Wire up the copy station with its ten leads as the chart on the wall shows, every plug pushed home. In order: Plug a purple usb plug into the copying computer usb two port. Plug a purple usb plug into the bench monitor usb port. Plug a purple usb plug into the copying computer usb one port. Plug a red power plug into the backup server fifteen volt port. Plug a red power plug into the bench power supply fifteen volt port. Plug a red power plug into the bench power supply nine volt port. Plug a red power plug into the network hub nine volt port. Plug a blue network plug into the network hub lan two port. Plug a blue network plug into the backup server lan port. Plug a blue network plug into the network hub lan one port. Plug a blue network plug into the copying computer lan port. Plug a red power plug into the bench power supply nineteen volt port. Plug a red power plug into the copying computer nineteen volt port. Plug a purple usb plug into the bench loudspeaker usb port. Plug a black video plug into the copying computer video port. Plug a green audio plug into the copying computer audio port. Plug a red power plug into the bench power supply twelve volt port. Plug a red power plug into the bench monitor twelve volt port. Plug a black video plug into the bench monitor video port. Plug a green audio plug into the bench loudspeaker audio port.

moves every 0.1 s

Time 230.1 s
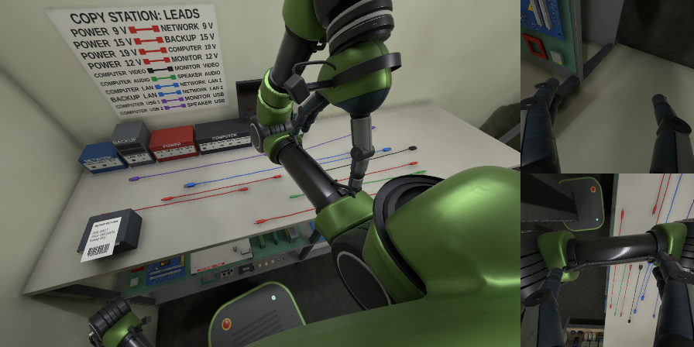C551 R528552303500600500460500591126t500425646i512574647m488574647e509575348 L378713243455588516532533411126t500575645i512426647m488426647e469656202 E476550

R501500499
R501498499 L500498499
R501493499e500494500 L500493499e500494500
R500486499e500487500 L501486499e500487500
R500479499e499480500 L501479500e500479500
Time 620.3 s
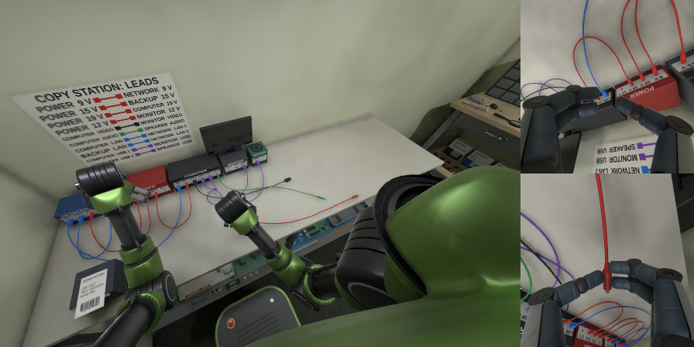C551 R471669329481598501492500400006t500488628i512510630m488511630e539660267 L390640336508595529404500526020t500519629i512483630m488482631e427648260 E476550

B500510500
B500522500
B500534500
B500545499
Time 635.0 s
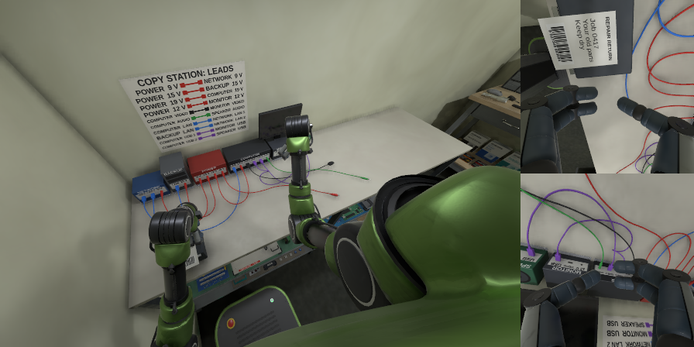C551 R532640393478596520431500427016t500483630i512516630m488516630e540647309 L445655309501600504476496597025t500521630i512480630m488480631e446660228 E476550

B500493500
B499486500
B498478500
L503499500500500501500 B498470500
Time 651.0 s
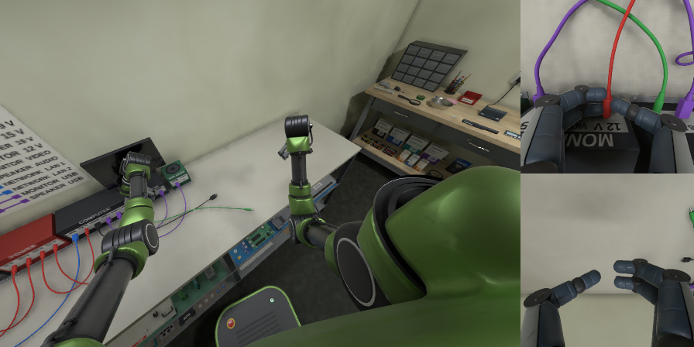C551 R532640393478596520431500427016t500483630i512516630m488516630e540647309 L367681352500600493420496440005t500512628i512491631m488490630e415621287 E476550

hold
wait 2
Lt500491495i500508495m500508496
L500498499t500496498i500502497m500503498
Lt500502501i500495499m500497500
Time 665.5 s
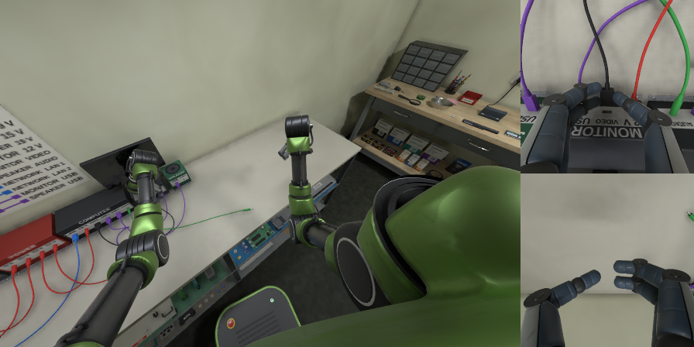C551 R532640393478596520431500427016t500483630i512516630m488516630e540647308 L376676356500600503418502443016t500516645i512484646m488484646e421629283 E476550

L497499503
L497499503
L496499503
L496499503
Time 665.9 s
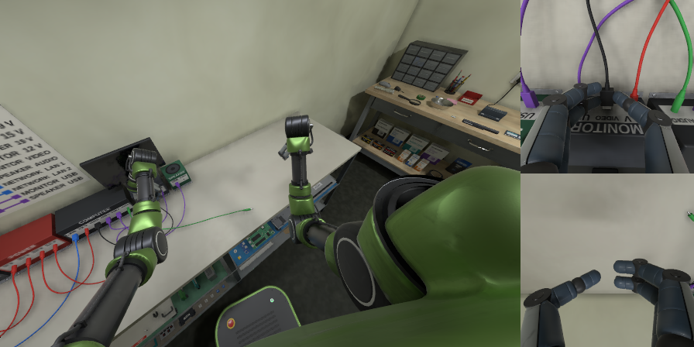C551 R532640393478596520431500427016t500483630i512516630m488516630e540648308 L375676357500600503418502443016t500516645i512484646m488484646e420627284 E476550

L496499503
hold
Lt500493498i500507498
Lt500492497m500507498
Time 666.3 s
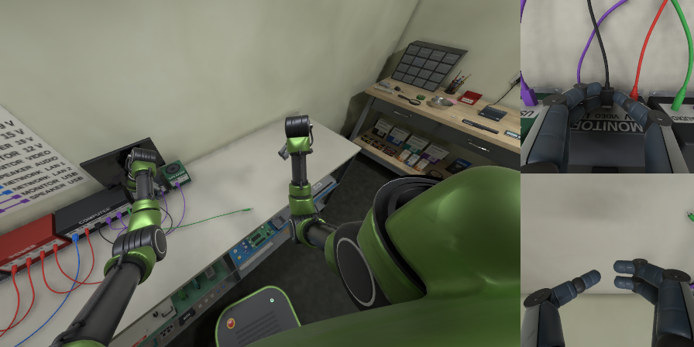C551 R532640393478596520431500427016t500483630i512516630m488516630e540648308 L374676358500600502418502443016t500516645i512484646m488484646e419626285 E476550

Lt500490497i500508497m500508498
hold
Lt500491497
L498499501t500486494i500513495m500512495
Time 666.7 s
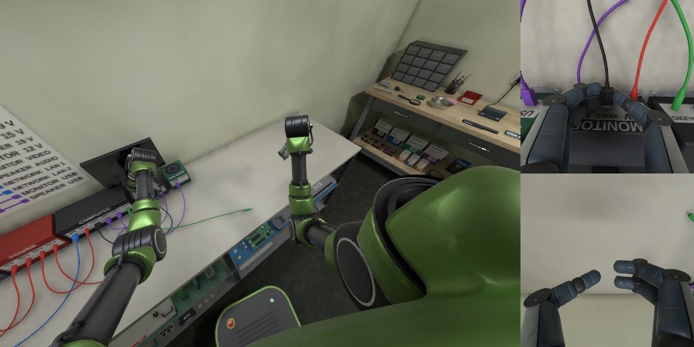C551 R532640393478596520431500427016t500483630i512516630m488516630e540647309 L374676358500600503418502443015t500516645i512484646m488484647e419626285 E476550

L497499503501499501500t500483493i500515494m500514494
L496500504m500515494
L495500506i500515494
L494499506
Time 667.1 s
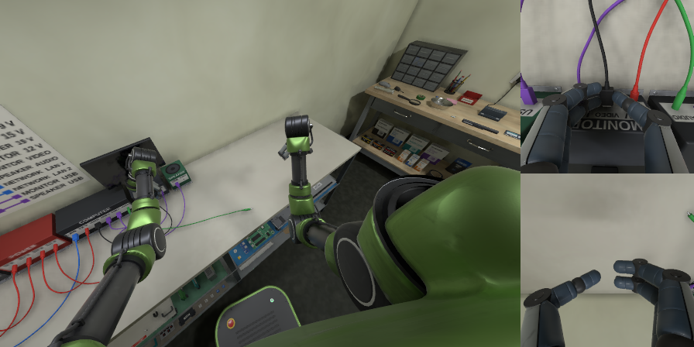C551 R532640393478596520431500427016t500483630i512516630m488516630e540648309 L374676359500600502418501443014t500515645i512484646m488485646e419625287 E476550

L493499507
L493499507
hold
L497499503t500482492i500514495
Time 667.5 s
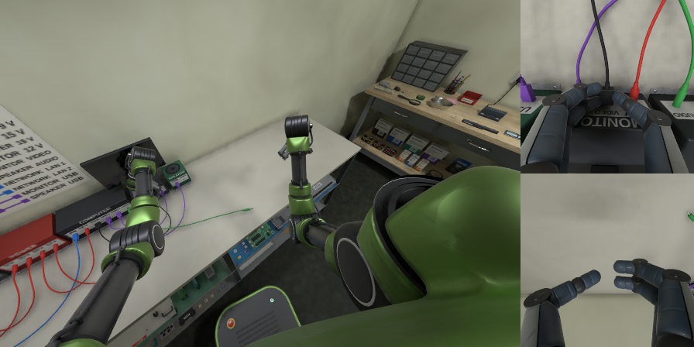C551 R532640394478596520431500427016t500483630i512516630m488516630e540647309 L373676360500600502418501443014t500516645i512484646m488485646e418623288 E476550

L500499500502500501500
L501499498
hold
hold
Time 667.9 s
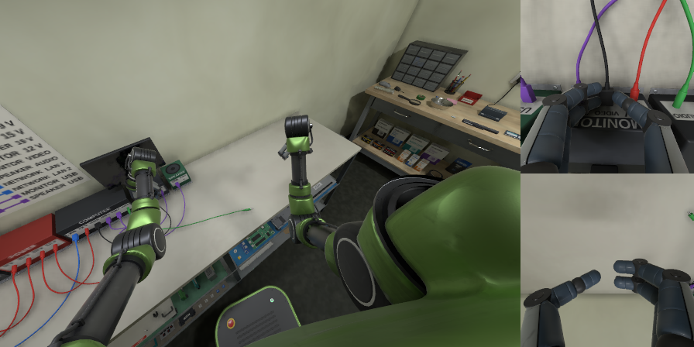C551 R532640393478596520431500427016t500483630i512516630m488516630e540647308 L374676359499600503418501443014t500515645i512484646m488485646e419625286 E476550

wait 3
Lt500486494i500510496m500511496
Lt500495498i500504499m500504499
L501499498t500501500i500499500m500499500
Lt500502500i500498500m500498500
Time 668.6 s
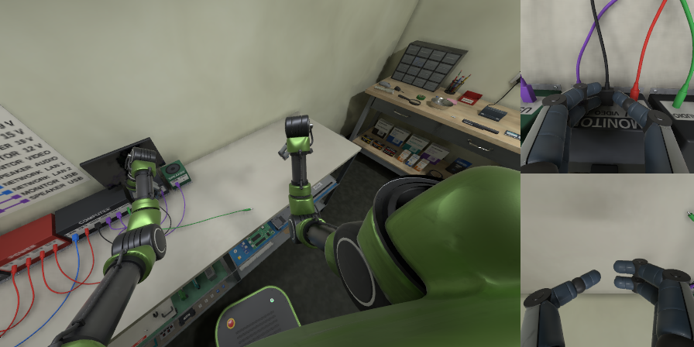C551 R532640393478596520431500427016t500483630i512516630m488516630e540647308 L374676359499600504418501443016t500517645i512483646m488484647e419625286 E476550

Lt500503500i500497500m500497500
L501498498i500497500m500497500
L502491498t500502500i500498500
L503482497502500501500t500502500m500498500
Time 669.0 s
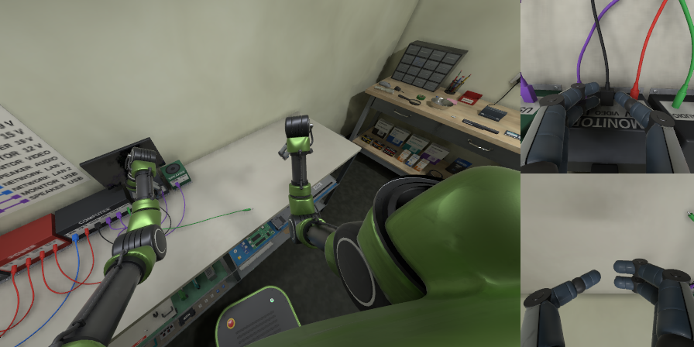C551 R532640393478596520431500427016t500483630i512516630m488516630e540648308 L374675358499600504418501443022t500519645i512480646m488481647e420625285 E476550

L506472494506500503500t500502500
L510466489510500505500m500499500
L516463482515500507500m500499500
L521463475518500509500i500499501
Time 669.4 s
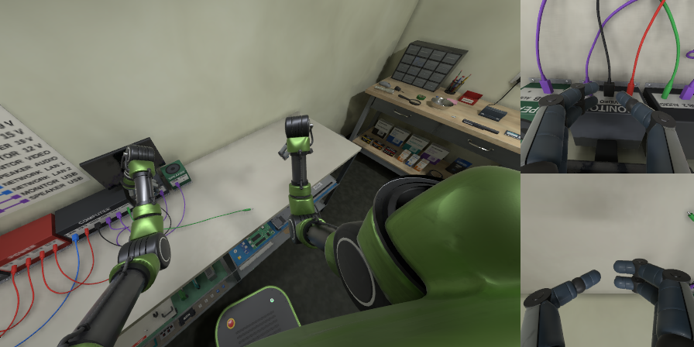C551 R532640393478596520431500427016t500483630i512516630m488516630e540648308 L377666356495599513418503443025t500521645i512480646m488480647e423632280 E476550

L522466469519500509500
L521470467518500508500
L516477472514500506500t500501501
L511483479510500504500
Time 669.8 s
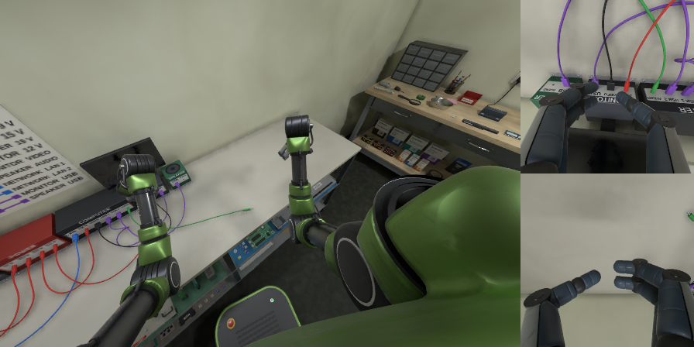C551 R532640393478596520431500427016t500483630i512516630m488516630e540648308 L383656348485593533417507444026t500521645i512479647m488479647e429644267 E476550

L506490488
L503495493502500501500
L501498497
hold
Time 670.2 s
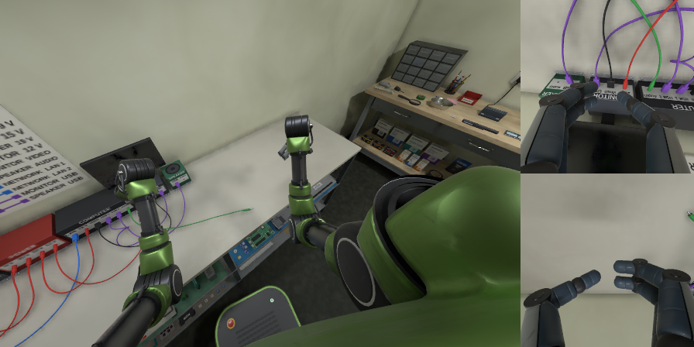C551 R532640393478596520431500427016t500483630i512516630m488516630e540647308 L385653345484591537417508444026t500522646i512479647m488479647e431646264 E476550

hold
Lt500502501i500498501m500497501
Lt500515504i500485504m500485504
Lt500534504i500466504m500468504
Lt500545500i500455500m500454500
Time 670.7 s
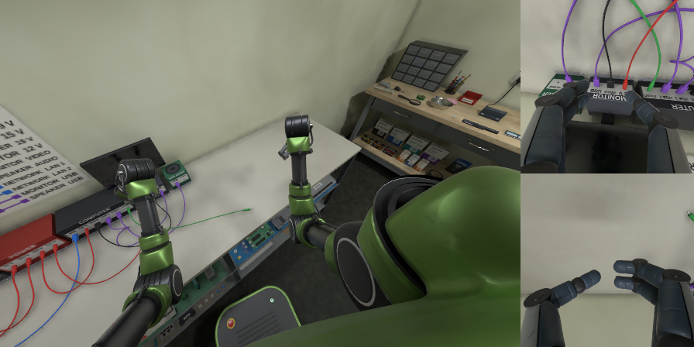C551 R532640393478596520431500427016t500483630i512516630m488516630e540647308 L385653345484592537417508444067t500543651i512459652m488460651e431646264 E476550

Lt500536497i500460496m500463497
Lt500524495m500474495
hold
hold
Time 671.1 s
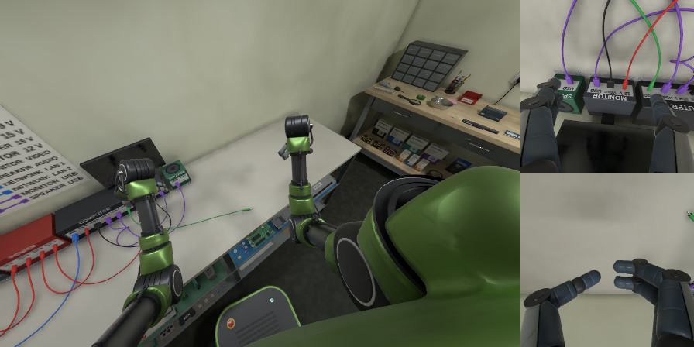C551 R532640393478596520431500427016t500483630i512516630m488516630e540648308 L385653345484592537417508444126t500574646i512427647m488427647e431646264 E476550

hold
L510502499499506499500t500493500i500508500m500508500
L522505499497514499500t500489500i500512500m500512500
L535509498495522498500t500489499
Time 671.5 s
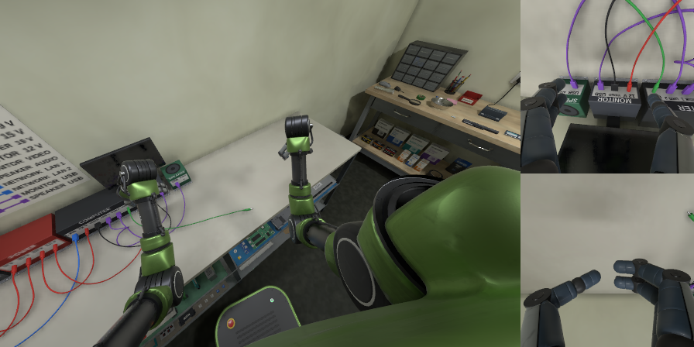C551 R532640393478596520431500427016t500483630i512516630m488516630e540647308 L389654345487592536413507451114t500566646i512436648m488436647e431647263 E476550

L545511497493528498500t500490499i500509499m500510499
L550512494492533498500t500490499i500510499m500511499
L553513492491536498500t500488500i500510500m500511500
L552512489492537499500t500488500i500511500m500512500
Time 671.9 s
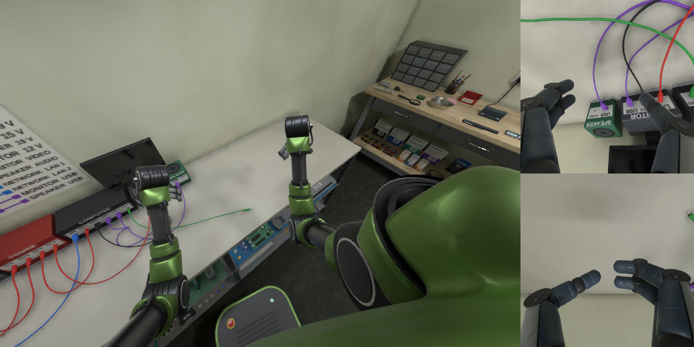C551 R532640393478596520431500427016t500483630i512516630m488516630e540647308 L405659343501596529401506485090t500554645i512447647m488448646e436650259 E476550

L551511487492537500500t500488498i500512498m500513496
L549510485493537501500t500488493i500511495m500512493
L547509483493537502500t500487488i500512489m500513486
L545508481494537502500t500487486i500513485m500512487
